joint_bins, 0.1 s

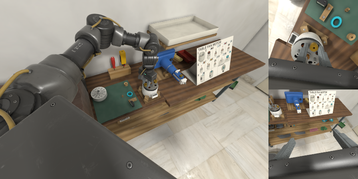R joints 5 83 30 138 -65 3 -92, 450 -379 440, 72 42 -56, 66 -66 35, 110. L joints 91 27 -110 83 -71 4 133, 575 242 145, 0 0 -100, 23 97 0, 29. Torso joints 822. Base. Head 33 52. Camera 114 40 711, 52 34 -79, 54 -84 0

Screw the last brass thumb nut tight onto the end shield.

128 128 128 128 128 128 128 255 128 128 128 128 128 128 129 68 128 128 128 128 128 128
